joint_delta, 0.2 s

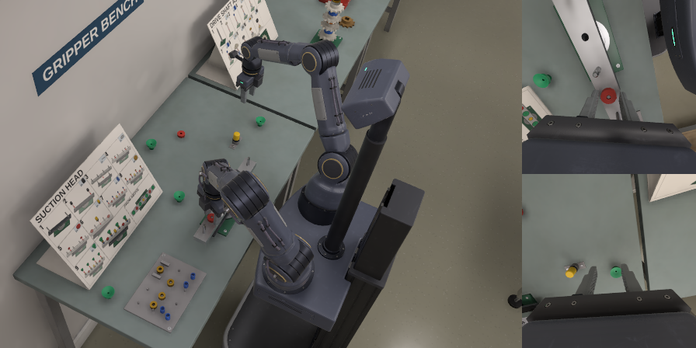R joints 4 30 -24 82 -8 62 -12, 484 -419 131, 0 -1 -100, -16 -99 1, 44. L joints -12 22 14 122 -32 50 -67, 347 107 107, 0 0 -100, -90 43 0, 37. Torso joints 540. Base. Camera -67 1016 1571, 19 -60 -77, -90 -43 12

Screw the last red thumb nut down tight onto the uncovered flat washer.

R476532509481502500530500 L496486499493515518522500 B500500500
